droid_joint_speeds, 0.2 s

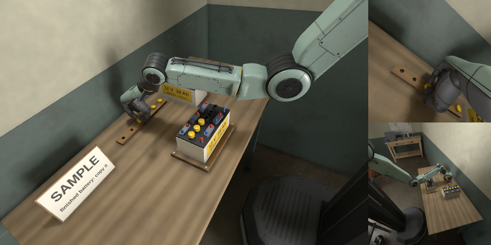R joints -20 24 75 -13 -64 22, 716 208 26, 0 0 -100, 100 1 0, 4, tips 22 38 129, 24 70 131, 8 52 84, -13 49 75. Torso joints 678. Base. Camera 239 571 539, 42 -58 -70, -85 -52 -9

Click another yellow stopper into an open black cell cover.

[-0.03, -0.22, 0.71, 0.03, -0.48, -0.09, 1.00, -0.003, -0.010, 0.005, -0.004, 0.012, 0.006, 0.000, 0.000, -0.012, 0.000, 0.003, -0.009, 0.000, 0.000, 0.000, 0.00]
